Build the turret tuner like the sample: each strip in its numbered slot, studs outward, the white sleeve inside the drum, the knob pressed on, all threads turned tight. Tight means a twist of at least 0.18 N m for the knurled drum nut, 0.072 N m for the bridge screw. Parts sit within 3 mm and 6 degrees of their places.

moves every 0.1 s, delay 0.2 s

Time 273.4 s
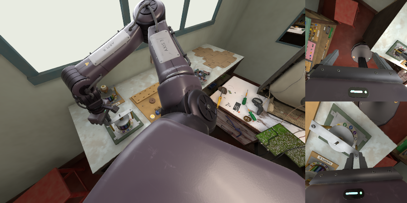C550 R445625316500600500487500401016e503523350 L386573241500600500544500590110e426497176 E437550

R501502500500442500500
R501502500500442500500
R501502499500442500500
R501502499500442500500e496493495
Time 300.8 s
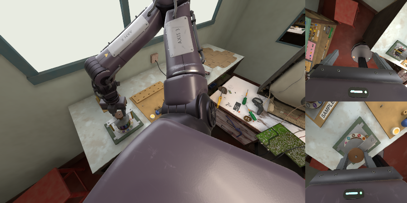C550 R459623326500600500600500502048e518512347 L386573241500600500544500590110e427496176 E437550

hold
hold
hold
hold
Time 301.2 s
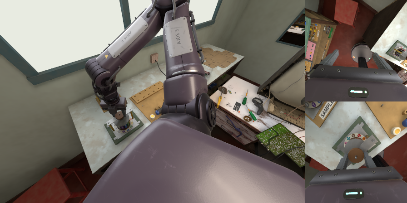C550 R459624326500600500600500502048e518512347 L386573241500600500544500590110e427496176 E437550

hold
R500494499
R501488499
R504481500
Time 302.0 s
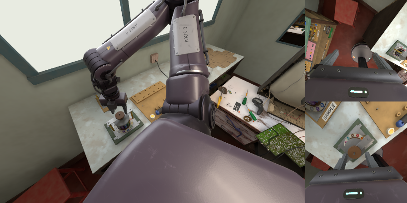C550 R460616327500600500600500501057e524510346 L386573241500600500544500590110e427496176 E437550

R549511515500503500500
R545514513500503500500e547535504
R538513510e536516494
R535512509501502499500e528492484
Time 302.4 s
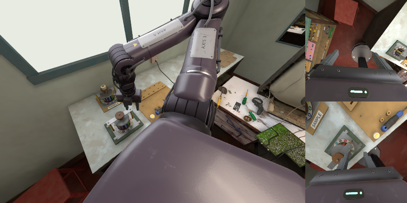C550 R479617333499600500600501497046e545519349 L386573241500600500544500590110e426496176 E437550

R538513510501503499500e525478476
R542517511500503499500e522477474
R536521509500503500500
R525524506
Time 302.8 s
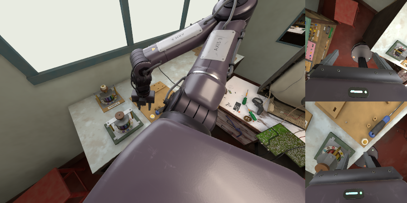C550 R495623338500600500600500493046e560519343 L386573241500600500544500590110e426497176 E437550

R514527503
R505528501
R501526499
R500523498
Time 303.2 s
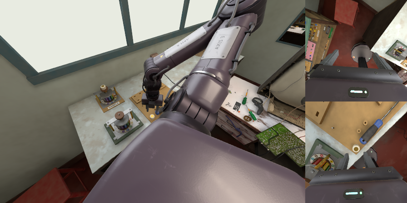C550 R504634341499600500600500491046e562517339 L386573241500600500544500590110e426497176 E437550

R501517498
R501510499
R501504499
hold
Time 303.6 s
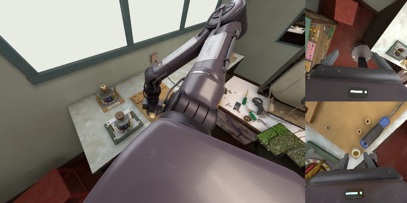C550 R504643340500600500600500491046e560524344 L386573241500600500544500590110e426496176 E437550

hold
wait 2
R500502498
R500506498
R500510498501501500500
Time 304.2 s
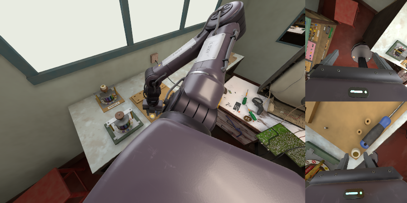C550 R504644341500600500600500491046e560525345 L386573241500600500544500590110e426496176 E437550

R500512498
R500511498
R500507498500500499500
R500503498
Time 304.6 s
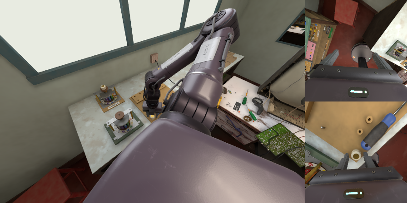C550 R504648340500600501600500490046e559528347 L386573241500600500544500590110e426496176 E437550

R500501498500500500478
R501500499
hold
hold
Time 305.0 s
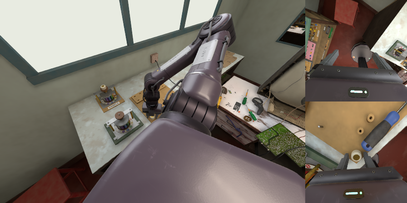C550 R504651340500600500600500490046e558531349 L386573241500600500544500590110e426496176 E437550

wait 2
R500498499500500500493
R500496499500500500504
R501491499
R501480499
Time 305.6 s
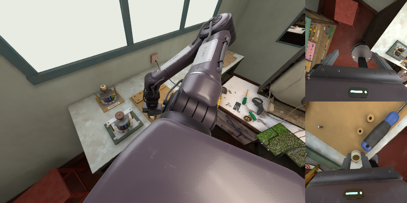C550 R504651340500600500600500490030e558531348 L386573241500600500544500590110e426496176 E437550

R499467499
R495457497
R489452495
R477456491
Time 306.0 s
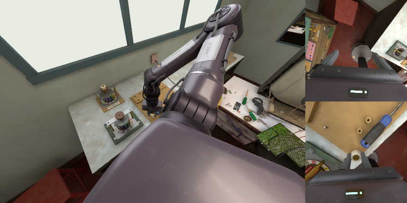C550 R504645340500600500600500490030e560524345 L386573241500600500544500590110e426496176 E437550

R467464489e489518516
R465476489e480525524
R469485491e474514520
R472488491e469492510
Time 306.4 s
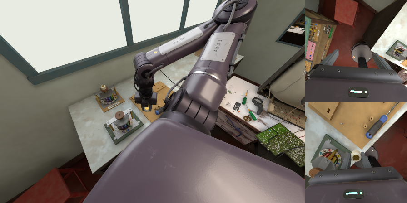C550 R496625338500600501600500490030e560523344 L386573241500600500544500590110e426496176 E437550

R470487490e463472501
R460483486e452464497
R451481484e446470496
R453487484e450479495
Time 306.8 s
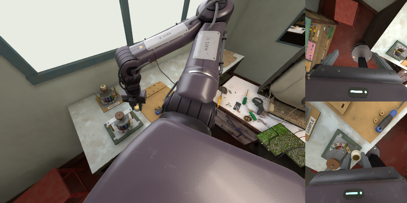C550 R481618333501600500599499490030e547520348 L386573240500600500544500590110e426496175 E437550

R462495487
R477503492
R489509496
R497509499
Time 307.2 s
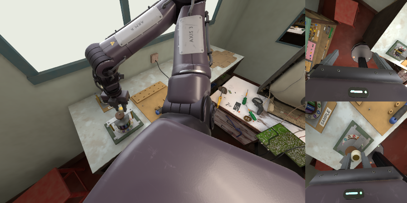C550 R462613327501600500600499490030e526509346 L386573241500600500544500590110e427496176 E437550

R500505500500499501500
R501502500
hold
hold
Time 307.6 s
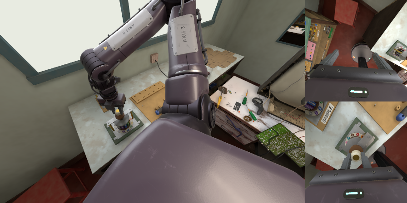C550 R458616326500600500600500490030e521510346 L386573241500600500544500590110e427496176 E437550

hold
R501500499
R501501499
R501502499
R501503499
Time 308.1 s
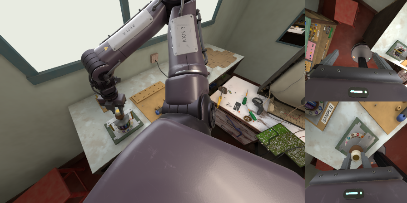C550 R458617326500600500600500491030e521510346 L386573241500600500544500590110e427496176 E437550

R501503499
R501503499
R501503499
R501504499
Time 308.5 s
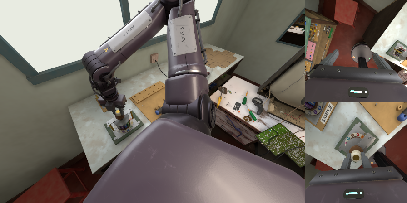C550 R459618326500600500600500491030e521510346 L386573241500600500544500590110e427496176 E437550

R501503500
hold
hold
R501501500500500500490
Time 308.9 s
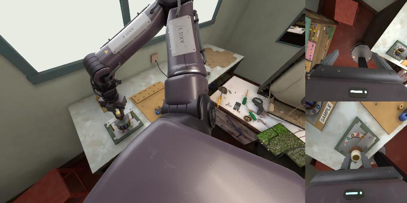C550 R459620326500600500600500491030e520511347 L386573241500600500544500590110e427496176 E437550

R501503500
R501504500
R501505500
R501507500
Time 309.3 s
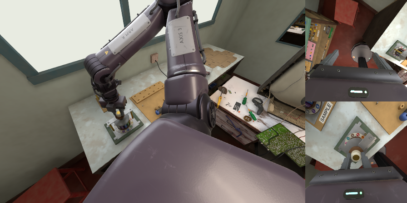C550 R458620326500600500600500491030e520511347 L386573241500600500544500590110e427496176 E437550

R501508500
R501509500
hold
hold
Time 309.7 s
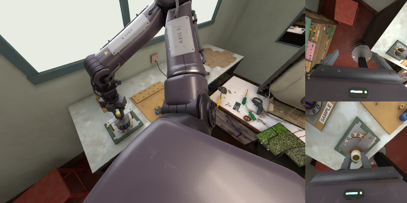C550 R458621327500600500600500491030e518511348 L386573241500600500544500590110e426497177 E437550

hold
R501505500
R501503500
R501500500
R501499500
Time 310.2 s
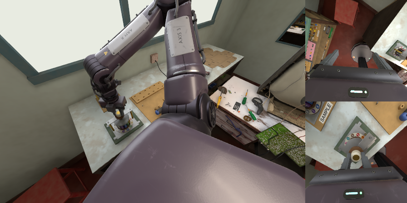C550 R458621327500600500600500491030e518511347 L386573241500600500544500590110e426497177 E437550

R501498500
R501497500
hold
hold
R501498500
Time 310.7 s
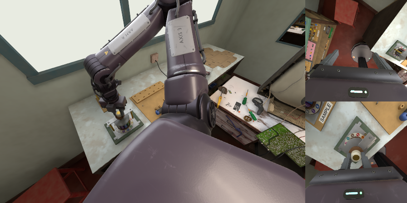C550 R459621326500600500600500491030e520511347 L386573241500600500544500590110e427496176 E437550

R501498500500500500510
R501499500500500500509
hold
hold
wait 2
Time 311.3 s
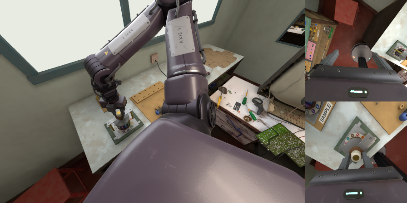C550 R459621327500600500600500491040e519511347 L386573241500600500544500590110e427496176 E437550

R500498499
R501495499
R501490499501500500538
R502481499
R505472501
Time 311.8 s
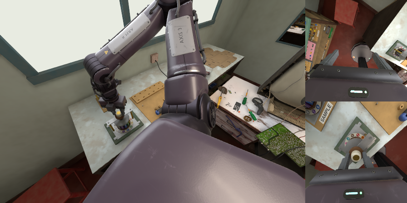C550 R459620327500600500600500491039e520511347 L386573241500600500544500590110e427496176 E437550

R514468505
R525469511
R537475518
R545481522500501500500
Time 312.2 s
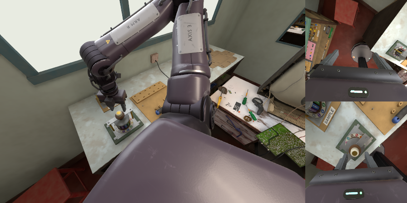C550 R460611327500600501600500491053e528508345 L386573241500600500544500590110e427496176 E437550

R544487520e549532504
R538491517e539530502
R530493514500499499500e529514494
R522494509e520495487
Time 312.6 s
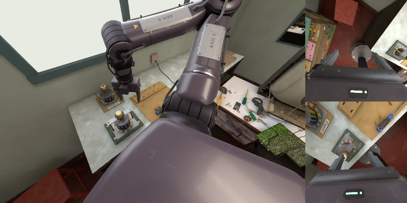C550 R478600336499600500600501490077e551518346 L386573241500600500544500590110e426496176 E437550

R515496505e511489488
Re504492494
hold
hold
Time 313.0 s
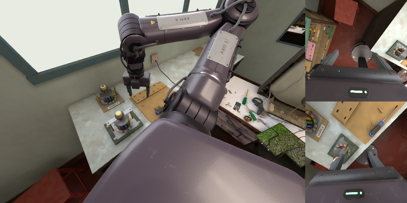C550 R487598341500600500600500491077e561521342 L386573241500600500544500590110e426496176 E437550

hold
hold
hold
hold
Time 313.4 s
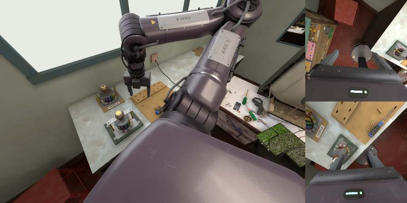C550 R488598341500600500600500491077e562520342 L386573241500600500544500590110e426496176 E437550

hold
hold
hold
hold
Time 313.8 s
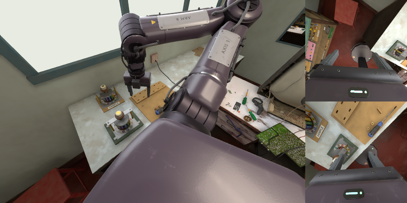C550 R488598341500600500600500491077e561520342 L386573241500600500544500590110e426496176 E437550

hold
hold
hold
hold
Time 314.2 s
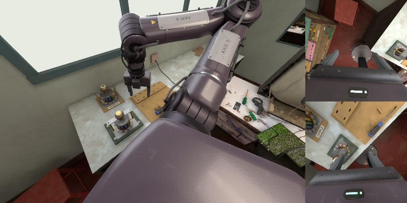C550 R488598341500600500600500491077e561520342 L386573241500600500544500590110e426496176 E437550

done
